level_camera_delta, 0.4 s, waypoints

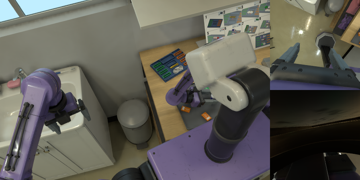R 261 989 602, 95 31 9, -10 0 100, 50. L -295 623 321, 0 100 0, 92 0 40, 94. Base. Camera 1827, -12 82 56, 99 14 0

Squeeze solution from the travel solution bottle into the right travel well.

R500501500500500500452 L499500501500499500500 B500500500
